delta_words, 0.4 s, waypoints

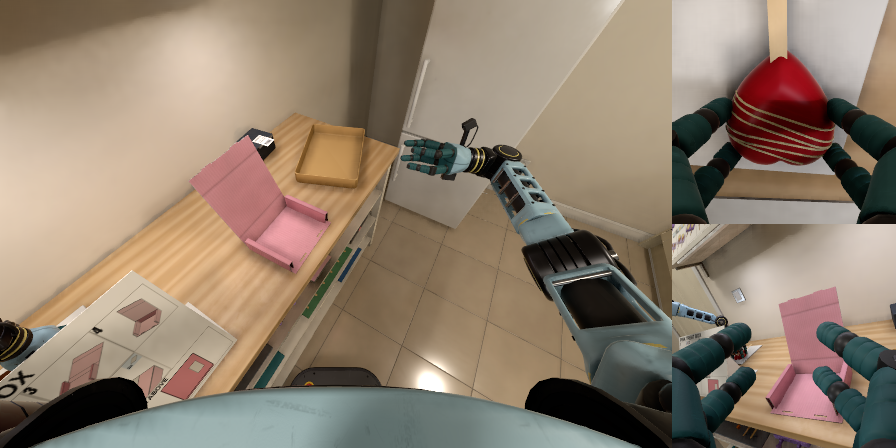R 182 363 464, -100 -8 4, 1 37 93, 44, tips 18 -30 131, 19 30 131, -19 30 131, -19 -30 131. L -626 645 73, 0 100 0, 48 0 88, 61, tips 19 35 131, 19 -42 131, -19 -40 131, -19 37 131. Base. Head 0 54. Camera 677, 0 81 58, 100 0 0

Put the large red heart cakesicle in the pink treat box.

R right 1 tipaway 0 close 1t500500501i500500500m500501501r500499501 L right 20 up 84 away 28 tipaway 0 close 15t500489498i500517498m500518498r500484498 B500500499
